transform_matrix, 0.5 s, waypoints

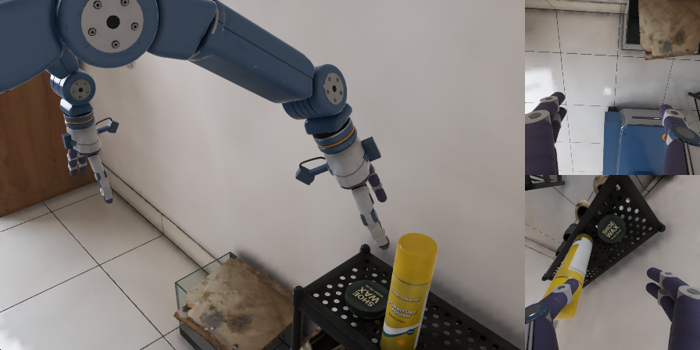R 756 -395 704, 33 -34 -88, 71 71 0, 95, tips 0 -57 145, 12 56 147, -12 56 147. L 546 225 554, 0 0 -100, 0 -100 0, 126, tips 0 75 145, 12 -74 147, -12 -74 147. Camera 174 -793 1207, 55 64 -53, 76 -65 0
right matrix: -0.624 0.706 0.334 0.756 0.621 0.708 -0.336 -0.395 -0.474 -0.002 -0.881 0.704; gripper: 0.095; thumb: 0.000 -0.057 0.145; index: 0.012 0.056 0.147; middle: -0.012 0.056 0.147
left matrix: 1.000 0.000 -0.003 0.546 0.000 -1.000 0.000 0.225 -0.003 0.000 -1.000 0.554; gripper: 0.126; thumb: 0.000 0.075 0.145; index: 0.012 -0.074 0.147; middle: -0.012 -0.074 0.147

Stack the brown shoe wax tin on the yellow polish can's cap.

right matrix: -0.624 0.705 0.335 0.756 0.621 0.709 -0.335 -0.395 -0.474 -0.001 -0.880 0.643; gripper: 0.096
left matrix: 1.000 0.000 -0.002 0.546 0.000 -1.000 0.000 0.225 -0.002 0.000 -1.000 0.492
